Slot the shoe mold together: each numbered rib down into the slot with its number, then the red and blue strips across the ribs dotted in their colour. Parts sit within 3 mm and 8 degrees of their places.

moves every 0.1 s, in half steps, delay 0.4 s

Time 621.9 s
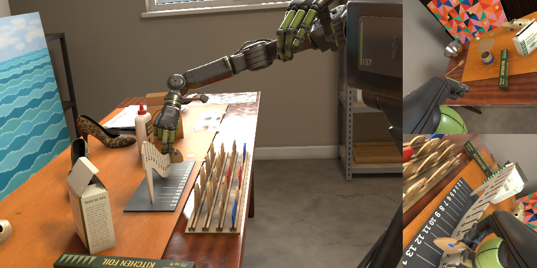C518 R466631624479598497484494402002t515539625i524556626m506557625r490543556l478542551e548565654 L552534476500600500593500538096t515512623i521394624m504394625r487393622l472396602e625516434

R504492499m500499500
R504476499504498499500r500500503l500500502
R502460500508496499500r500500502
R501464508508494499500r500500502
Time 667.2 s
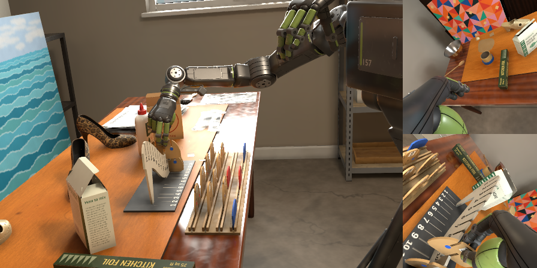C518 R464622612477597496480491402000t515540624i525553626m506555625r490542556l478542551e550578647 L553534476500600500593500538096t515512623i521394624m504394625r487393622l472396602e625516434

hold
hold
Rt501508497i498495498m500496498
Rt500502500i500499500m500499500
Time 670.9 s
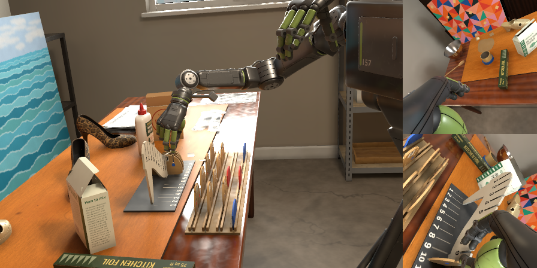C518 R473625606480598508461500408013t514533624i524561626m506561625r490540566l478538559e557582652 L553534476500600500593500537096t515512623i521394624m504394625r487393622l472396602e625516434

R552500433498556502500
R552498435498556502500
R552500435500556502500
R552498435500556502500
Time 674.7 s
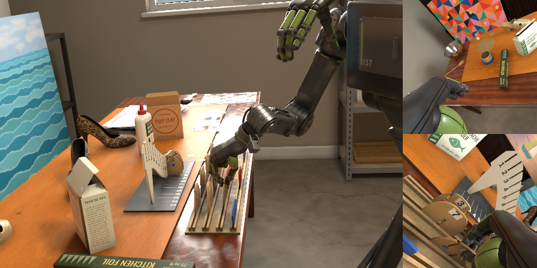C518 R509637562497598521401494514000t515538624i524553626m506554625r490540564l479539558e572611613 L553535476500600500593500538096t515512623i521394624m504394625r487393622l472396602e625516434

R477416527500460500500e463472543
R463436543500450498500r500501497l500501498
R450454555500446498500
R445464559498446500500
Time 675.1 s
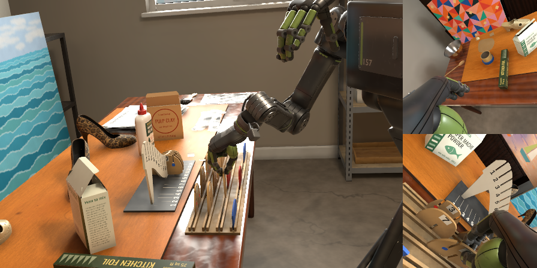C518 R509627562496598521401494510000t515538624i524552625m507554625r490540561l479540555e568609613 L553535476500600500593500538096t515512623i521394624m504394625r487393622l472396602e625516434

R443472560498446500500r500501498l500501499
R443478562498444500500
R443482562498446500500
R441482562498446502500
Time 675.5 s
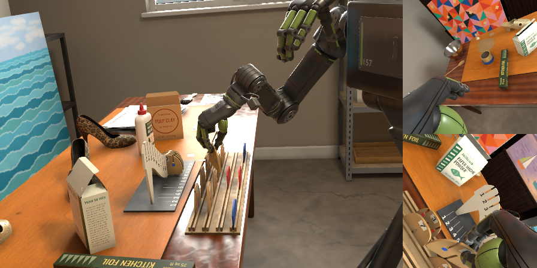C518 R501612570490598519403495476000t514538624i524552626m506554625r490541558l478540552e562602626 L553535476500600500593500538096t515512623i521394624m504394625r487393622l472396602e625516434

R439482562498446502500r500502499
R439482562498446500500
R441482562498444500500
R441486562498444502500
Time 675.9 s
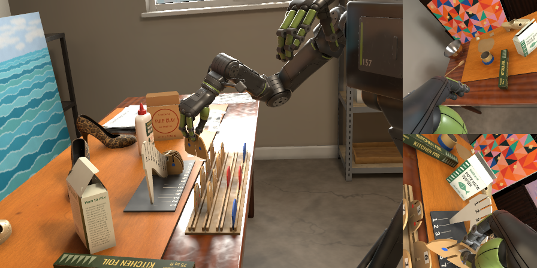C518 R488607583483598513421495439000t514538624i524552626m506554625r490542556l478541551e560593643 L553534476500600500593500538096t515512623i521394624m504394625r487393622l472396602e625516434

R445502557498446502500
R450516551498450502500
R468530534500464502500
R488536516500482502500
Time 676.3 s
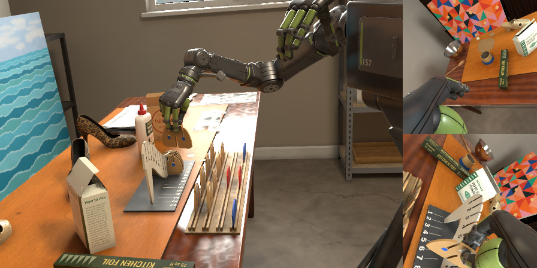C518 R474604596480598504452494413000t514538624i524552626m506554625r490543556l478541551e555582650 L552534476500600500593500538096t515512623i521394624m504394625r487393622l472396602e625516434

R501528504
hold
hold
R502496500502500500500
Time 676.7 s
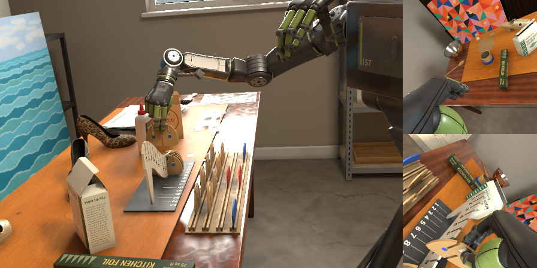C518 R463607606479598495484492402000t514538624i524552626m506554625r490543556l478541551e546576644 L552535476500600500593500538096t515512623i521394624m504394625r487393622l472396602e625516434

hold
R502498500
hold
hold
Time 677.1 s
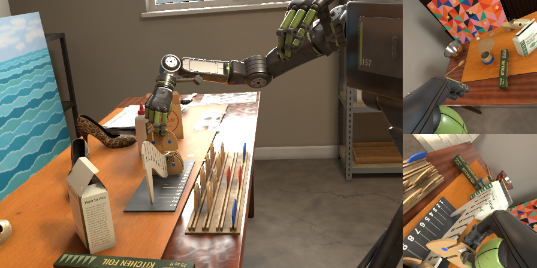C518 R463611607478597495487492401000t514538624i524552626m506554625r490543556l478541551e546576643 L553534476500600500593500537096t515512623i521394624m504394625r487393622l472396602e625516434

R504496499
R504494498
hold
hold
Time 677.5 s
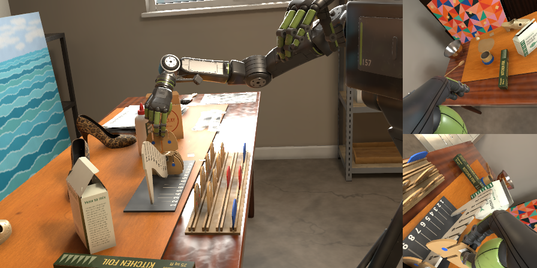C518 R463611607479598496487493401000t514538624i524552626m506554625r490543556l478541551e546576642 L552534476500600500593500538096t515512623i521394624m504394625r487393622l472396602e625516434

hold
R504504498496508501500
R503512496492516501500
R504526498494512501500
R502534500
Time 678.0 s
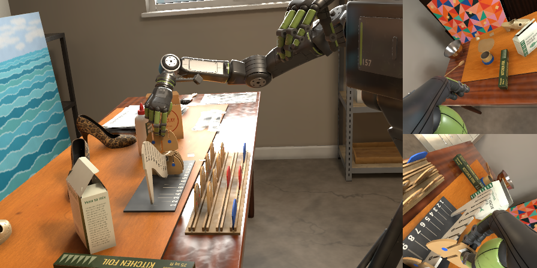C518 R463610607479598496487493401000t514538624i524552626m506554625r490543556l478541551e546576642 L552534476500600500593500538096t515512623i521394624m504394625r487393622l472396602e625516434

R502540500
R502542498
R504540498
R504534499
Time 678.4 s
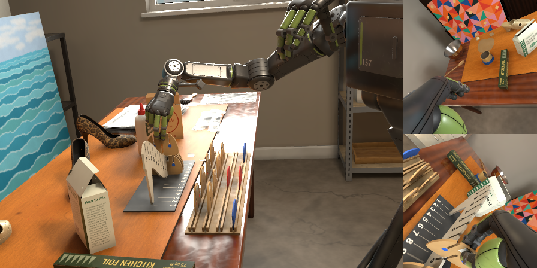C518 R463615606478597494479489403000t514538624i524552626m506554625r490543556l478541551e548579643 L553534476500600500593500537096t515512623i521394624m504394625r487393622l472396602e625516434

R502520502t503510497l500500499
hold
hold
R504500499
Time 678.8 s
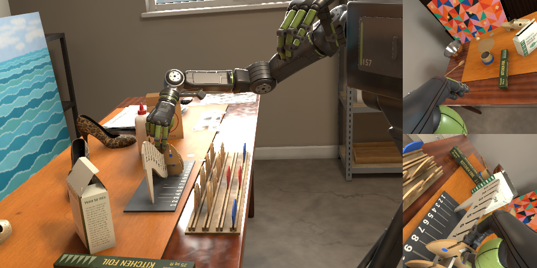C518 R463623606478597493480489403000t514538624i524552625m506554625r490543556l478541551e549582642 L553534476500600500593500538096t515512623i521394624m504394625r487393622l472396602e625516434

Rt502508498i499496499m500496498
Rt501503499i500499499m500499499
Rt500499500i500501500m500501500
Rt500497500i500503500m500503500
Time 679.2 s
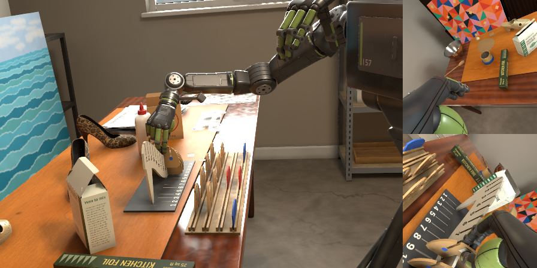C518 R463625606478597494480489403000t515538624i524552625m506554625r490544555l478541551e549582641 L552534476500600500593500538096t515512623i521394624m504394625r487393622l472396602e625516434

Rt500495500i500505500m500505500
hold
Rt500499500i500506500m500503500r500498502l501499502
Rm500502500r500499504l501498505
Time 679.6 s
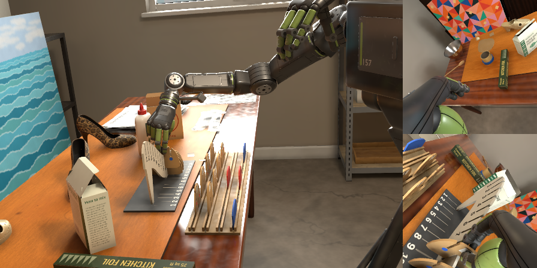C518 R463625606478597494480489403002t515537624i524553626m506555625r490544555l478541551e549582641 L552534476500600500593500538096t515512623i521394624m504394625r487393622l472396602e625516434

R502492498t501500500r500498507l500499504
R502470498506496499500l500499506
R502450500514490498500r500500504
R503456512514490498500r500500502l501499504
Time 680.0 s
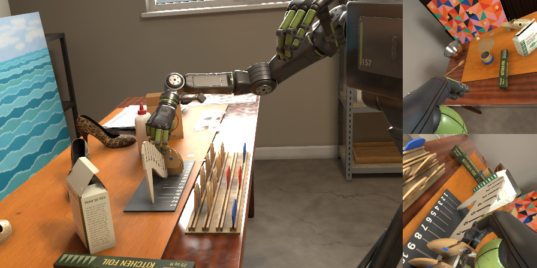C518 R463625606478597494480489403011t515533624i524559625m506559625r490542557l478541552e549582641 L552534476500600500593500538096t515512623i521394624m504394625r487393622l472396602e625516434

R507480523512492498500r500500502l501500502
R506496519
R503504506502498500500r500499501
R502514500r500499501
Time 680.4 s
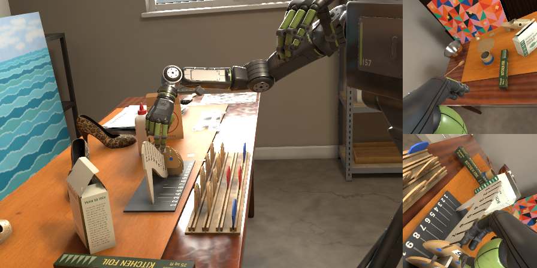C518 R463619606479598499484495401012t515533624i524561626m506560625r490541563l478539558e548580641 L552534476500600500593500538096t515512623i521394624m504394625r487393622l472396602e625516434

R504522498
R504528499i499500500r500500501
R502532500
R502534500
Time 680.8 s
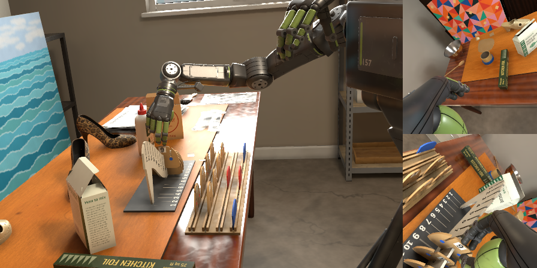C518 R464619610480598502487499401012t515533624i524561626m506560625r490541565l479539559e547578642 L552534476500600500593500538096t515512623i521394624m504394625r487393622l472396602e625516434

R502532500i500501500
R502520502i501502500
hold
R504506501i501503501
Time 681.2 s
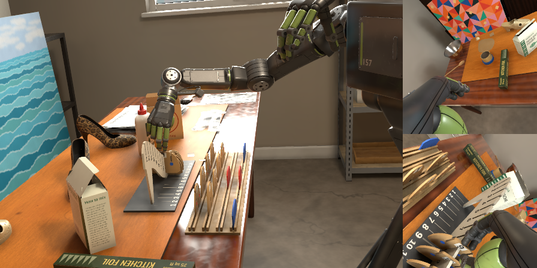C518 R464624609479598502487499401012t515533624i523559625m506560625r490540566l479539560e547579641 L553534476500600500593500538096t515512623i521394624m504394625r487393622l472396602e625516434

hold
R506504501
R512486500502504500500i500503502
R524470499500510500500
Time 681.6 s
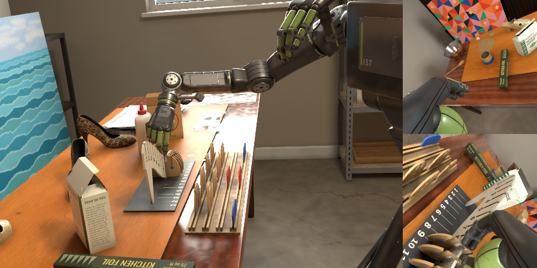C518 R464627609479598502487499401012t515533624i524559624m506560625r490540566l479539560e547580640 L553534476500600500593500538096t515512623i521394624m504394625r487393622l472396602e625516434

R536470497498528502500
R550484496498546502500i500499499
R554496493498552502500i500498499
R553500491498554502500
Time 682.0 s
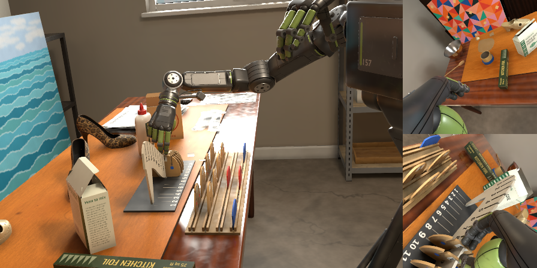C518 R465625609479598503485499401013t515533624i524562626m506560625r490540566l479539560e548580641 L552535476500600500593500538096t515512623i521394624m504394625r487393622l472396602e625516434

R551502490498554502500
R551500490498554502500
R551500490496554502500
R553502491496554502500
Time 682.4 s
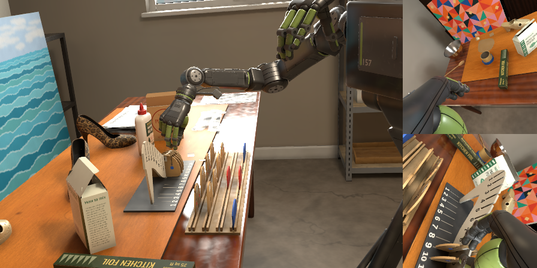C518 R475623609479597509454498411012t515533624i524561625m506560625r490540566l479539560e561585653 L553534476500600500593500537096t515512623i521394624m504394625r487393622l472396602e625516434

R552502493498554502500e540544481
R550502494498554502500
R549502492498554502500
R550502494500554502500
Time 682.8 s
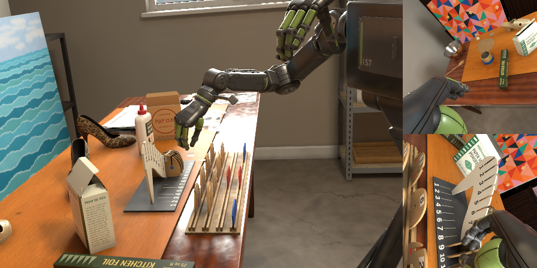C518 R486623607482597515423495437012t515533624i524560625m506560625r490540566l479539560e572588659 L552534476500600500593500538096t515512623i521394624m504394625r487393622l472396602e625516434

R550502494500554502500
R548504494498554502500
R540512495498546502500
R530518496500534500500
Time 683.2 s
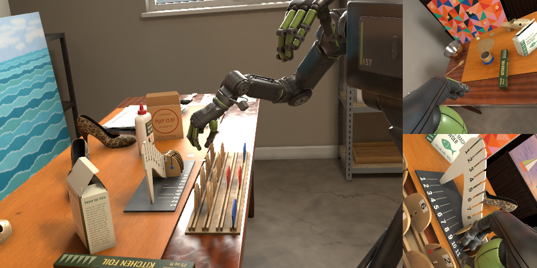C518 R496624606486597519404492472012t515533624i524560625m506560625r490540566l479539560e580598654 L553534476500600500593500538096t515512623i521394624m504394625r487393622l472396602e625516434

R518512498500518500500
R506504499500506500500
R502500500
hold
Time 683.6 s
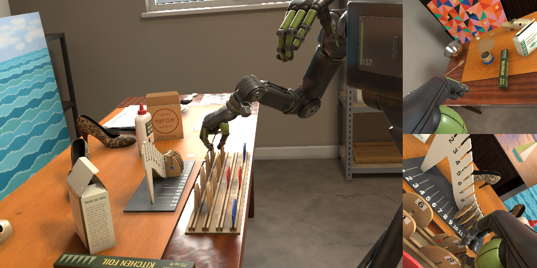C518 R506626605492597521401490508012t515533624i524560625m506560625r490540566l479539560e585607645 L553534476500600500593500538096t515512623i521394624m504394625r487393622l472396602e625516434

hold
hold
hold
R500500502
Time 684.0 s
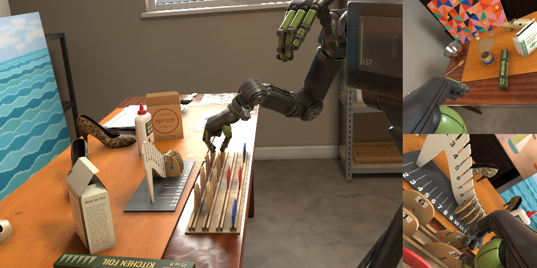C518 R507627605493597522401490514012t515533624i524560625m506560625r490540566l479539560e586608642 L552534476500600500593500538096t515512623i521394624m504394625r487393622l472396602e625516434

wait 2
R502498500
hold
R502506500
R502518502502500500500
R502530504
R502536502
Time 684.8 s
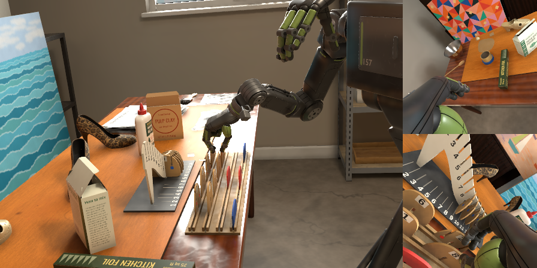C518 R507627605493597522401490513012t515533624i524560625m506560625r490540566l479539560e586608642 L553534476500600500593500538096t515512623i521394624m504394625r487393622l472396602e625516434

R502530502t500504500i500495500m500496500
R502514500
Ri500494500m500496501
Rt499503500i500494499m500496500
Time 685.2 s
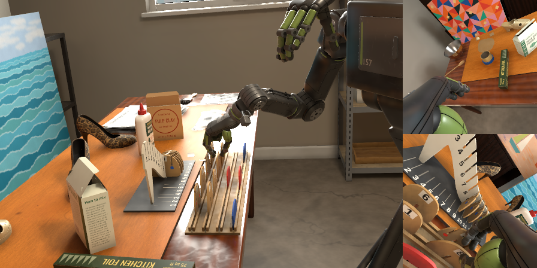C518 R507632605493597523401490513012t515533624i524560625m506560625r490540566l479539560e588609642 L553534476500600500593500538096t515512623i521394624m504394625r487393622l472396602e625516434

Rt499503500i500495500m500495500
Rt499500500i500499500m500497500
Rt501504499i499498499m500499499r500500499
Rt501509497i499496498m500498498r500500497l500500498
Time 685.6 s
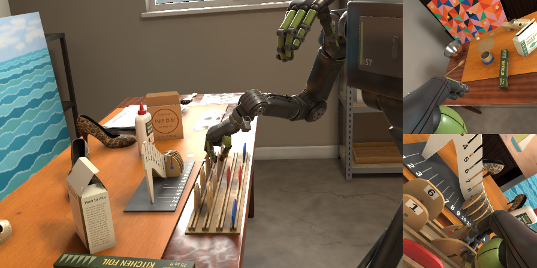C518 R507636605493597523401490513004t516537624i524555626m506556625r490540566l479539560e590609642 L553534476500600500593500538096t515512623i521394624m504394625r487393622l472396602e625516434

Rt502512496i499495498m500497498
Rt501510496m499496498r500500497l501500497
R502482502t501510497i498494498m499495498r500500497
R502456502l501501497
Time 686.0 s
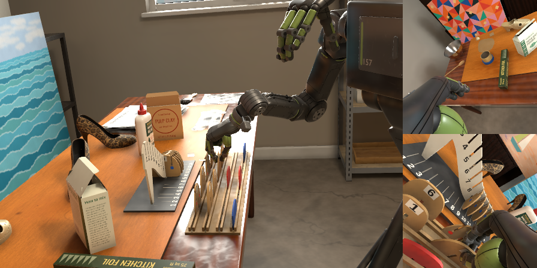C518 R507636605493597523401490513001t515537624i524553626m506554625r490540566l479539560e590609642 L553534476500600500593500538096t515512623i521394624m504394625r487393622l472396602e625516434

R500426500500498500500r500500497
R498402500500492500500l500500498
R494402501500480498500r499500497l500500498e452474518
R486422500500462498500
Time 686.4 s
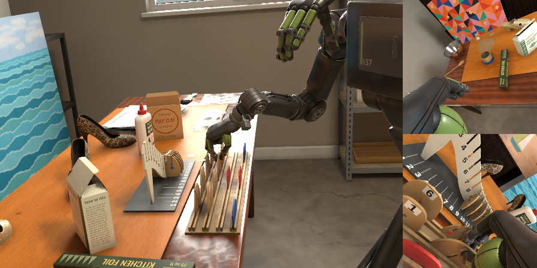C518 R507633605493597523401490513000t515538624i524553626m506553625r490540562l479539556e589609642 L552534476500600500593500538096t515512623i521394624m504394625r487393622l472396602e625516434

R474446499500448498500r500501498l500501498
R460462499500446500500
R449470496500446500500
R445476495498446498500r499501499l500501499
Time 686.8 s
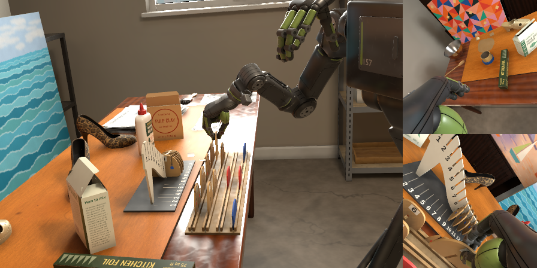C518 R506614605491597522400491502000t515538624i523553626m506553625r490540559l479540553e581606643 L552535476500600500593500538096t515512623i521394624m504394625r487393622l472396602e625516434

R443484495498446498500
R443490495498446500500
R443492495498446500500m500496498r500502499
R443492495498446500500
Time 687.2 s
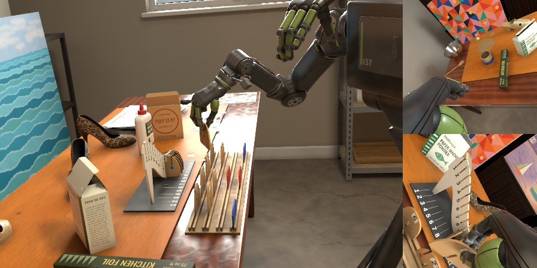C518 R496607604485597518408492462000t515538624i523553626m506553625r490541557l479541552e575598651 L553534476500600500593500538096t515512623i521394624m504394625r487393622l472396602e625516434

R441494495498446502500
R441494495500446502500
R441494495500444500500
R441494495500444500500
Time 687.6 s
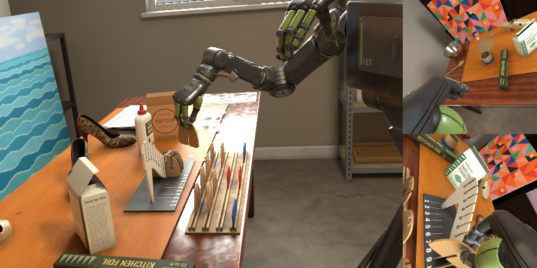C518 R483605603480598510430493429000t515538624i523553626m506553625r490543556l478542551e567590654 L552534476500600500593500538096t515512623i521394624m504394625r487393622l472396602e625516434

R449500494500452502500
R463510497500464502500
R480514499500478502500
R494506499500490502500
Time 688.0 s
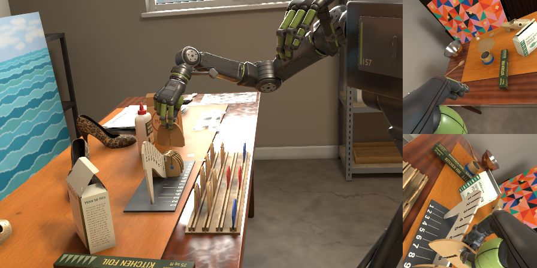C518 R470604602479598501464493407000t515538624i523553626m506553625r490543556l478542551e555583649 L552534476500600500593500538096t515512623i521394624m504394625r487393622l472396602e625516434

hold
hold
hold
hold
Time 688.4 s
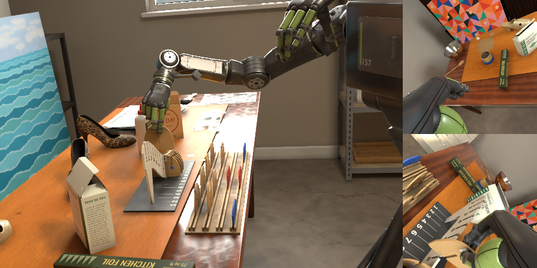C518 R462606601478598495487492401000t515538624i523553626m506553625r490543556l478542551e544576639 L552535476500600500593500538096t515512623i521394624m504394625r487393622l472396602e625516434

R504504498500502498500
R506512497
R504526498
R504538499
R504544499
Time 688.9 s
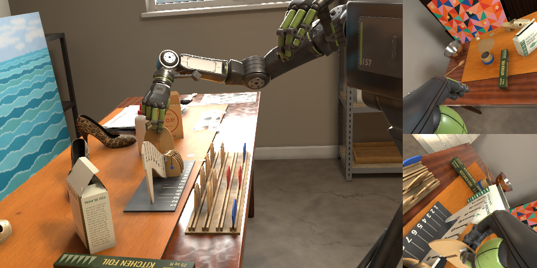C518 R462606601478597495487493401000t515538624i523553626m506553625r490543556l478542551e544576638 L552534476500600500593500538096t515512623i521394624m504394625r487393622l472396602e625516434

R502542500502500500500
R502536500
R504526499
R502518502
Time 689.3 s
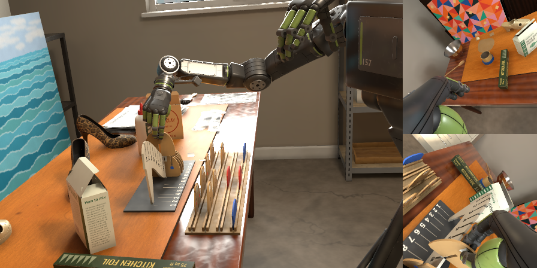C518 R462612600479598495486492401000t515538624i523553626m506553625r490543556l478542551e545578638 L552534476500600500593500538096t515512623i521394624m504394625r487393622l472396602e625516434

R502516502
hold
hold
hold
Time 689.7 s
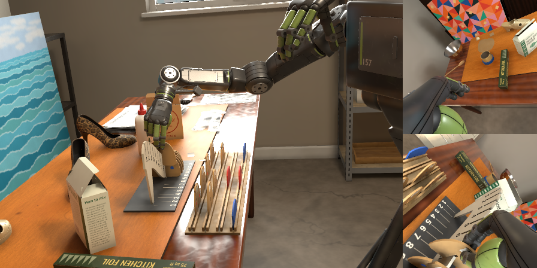C518 R463619600479598496487493401000t515538624i523553626m506553625r490543556l478542551e546580636 L552534476500600500593500538096t515512623i521394624m504394625r487393622l472396602e625516434

Rt500505498i500497499m500498499
Rt500501500i500499500m500499500
Rt500498500i500502500m500502500
Rt500496500i500504500m500504500
Rt500495500i500506500m500505500
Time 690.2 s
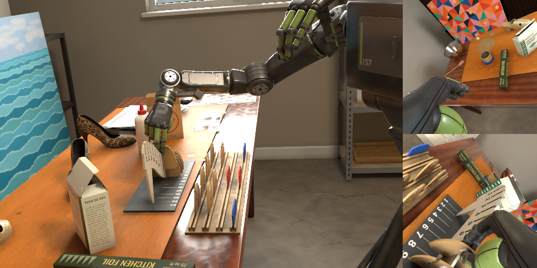C518 R463622600479598496486493401000t515538624i523553626m506553625r490543556l478542551e546581636 L552534476500600500593500538096t515512623i521394624m504394625r487393622l472396602e625516434

R502498500t500497500m500505500
Rt500499500i500504500r500500503l500498504
Rr500498506l500499503
R502482498502500500500m500502501l500499503
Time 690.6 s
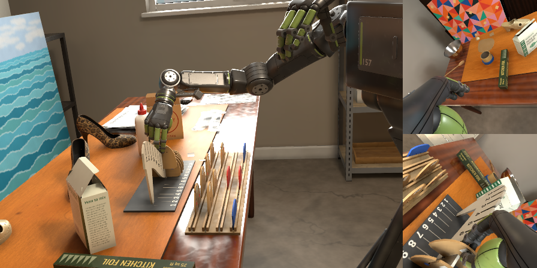C518 R463622600479598496486493401004t515536624i524555626m506555625r490543556l478542551e546581636 L552534476500600500593500538096t515512623i521394624m504394625r487393622l472396602e625516434

R502458498506500499500r500498503
R503452506508500499500r500500502l501499503
R504470520508498499500r500500502l501499503
R505490522r500500502l501499503
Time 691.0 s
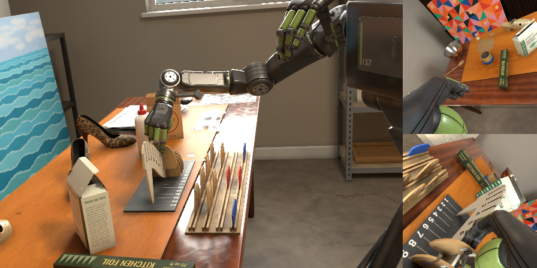C518 R462622600479598496486493401011t515533624i524560626m506559625r490543559l478540554e546581636 L552534476500600500593500537096t515512623i521394624m504394625r487393622l472396602e625516434

R503500512502500502500r500500502
R502508502l500500502
R502518500r500500502
R502526500r500499501
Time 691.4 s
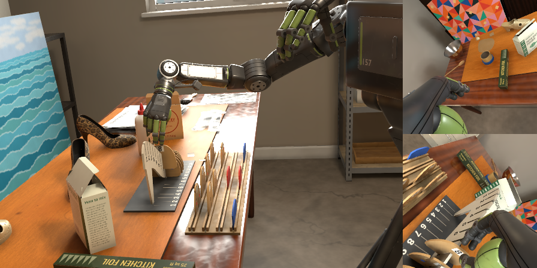C518 R463615602480598501487498401012t515533624i524560626m506561626r490541563l479539557e545578638 L552534476500600500593500538096t515512623i521394624m504394625r487393622l472396602e625516434

R502530500r500499501
R502532500
R504532499i500501500
R504526499
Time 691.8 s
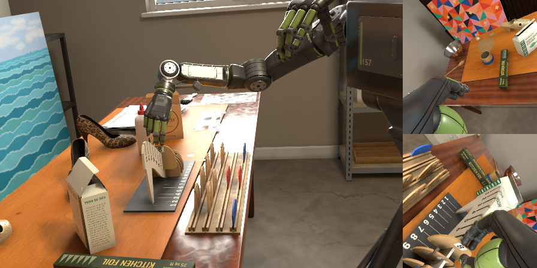C518 R463617604479598502487499401012t515533624i524560625m506561626r490541565l479539559e545578638 L553534476500600500593500538096t515512623i521394624m504394625r487393622l472396602e625516434

hold
R502508502
Ri501503501
hold
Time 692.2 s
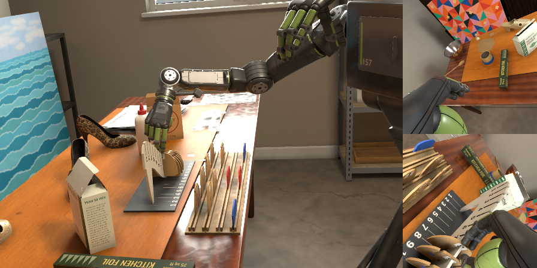C518 R463623604479598502487499401012t515533624i524560625m506561626r490540566l479539559e546580637 L553534476500600500593500538096t515512623i521394624m504394625r487393622l472396602e625516434

R504494499502504500500
R507468495502512500500
R516456480500526500500
R533466456500542500500i500499500
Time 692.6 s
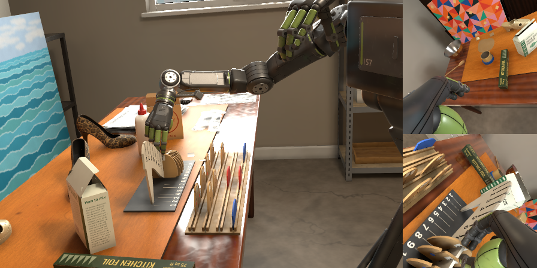C518 R463623603479598501487499401011t515533624i523559625m506561626r490540566l479539559e546580636 L553534476500600500593500538096t515512623i521394624m504394625r487393622l472396602e625516434

R544484436500550502500
R548498429498554502500
R547506428498554502500
R545510428498554502500
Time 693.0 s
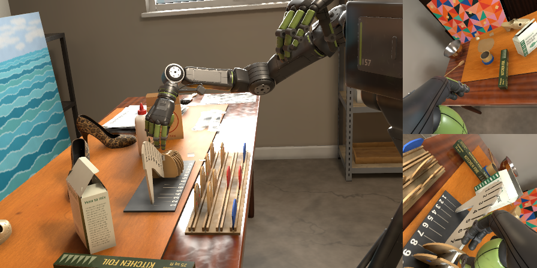C518 R465618601480598505473499404013t515533624i524562626m506561626r490540566l479539559e548582639 L552535476500600500593500537096t515512623i521394624m504394625r487393622l472396602e625516434

R544508430498554502500
R544508432498554500500
R544508432498554502500
R544508432500554502500
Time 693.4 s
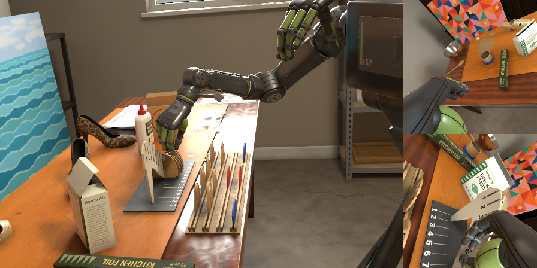C518 R475618586482597513438498422012t515533624i524561626m506561626r490540566l479539559e556590641 L553534476500600500593500538096t515512623i521394624m504394625r487393622l472396602e625516434

R544508434500554502500
R542506434500554502500
R542508432498556502500
R540508434498554502500
